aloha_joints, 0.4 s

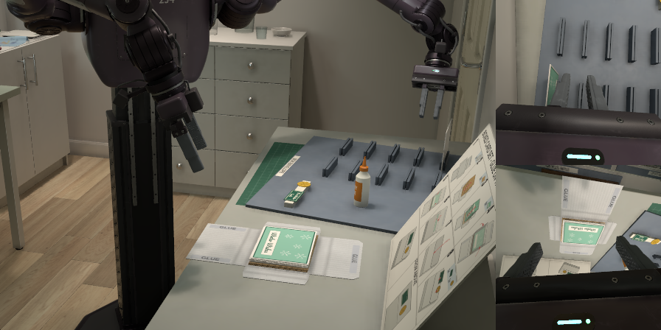R joints 118 24 -119 98 -45 21 99, 526 4 203, 12 37 -92, -95 31 0, 110. L joints 34 116 -78 74 -30 62 -141, 265 679 151, 43 -37 -82, -65 -76 0, 24. Torso joints 734. Base. Camera 1597 -277 600, -88 31 -36, 33 94 2
[0.591, 2.030, -1.364, 1.291, -0.524, 1.088, -2.466, 0.22, 2.067, 0.427, -2.076, 1.710, -0.789, 0.374, 1.720, 1.00, 0.734, 0.000, 0.000, 0.000]

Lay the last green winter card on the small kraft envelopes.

[0.586, 2.028, -1.371, 1.277, -0.519, 1.099, -2.471, 0.22, 2.067, 0.427, -2.076, 1.710, -0.789, 0.373, 1.721, 1.00, 0.734, 0.000, 0.000, 0.000]
